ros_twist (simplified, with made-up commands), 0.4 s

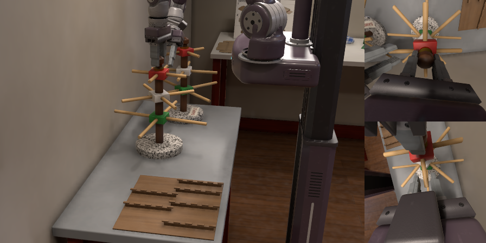R 402 -110 309, 5 57 -82, 100 -9 0, 28. L 411 -25 336, 0 0 -100, 30 96 0, 36. Base. Camera 70 1538 763, 15 -91 -38, -99 -17 1

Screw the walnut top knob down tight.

right_twist: {linear: {x: 0.001, y: 0.011, z: -0.024}, angular: {x: 0.00, y: 0.01, z: 0.00}}
right_gripper: {position: 0.006}
left_twist: {linear: {x: -0.001, y: -0.002, z: 0.000}, angular: {x: 0.00, y: 0.00, z: -2.13}}
left_gripper: {position: 0.030}
cmd_vel: {linear: {x: 0.000, y: 0.000}, angular: {z: 0.000}}
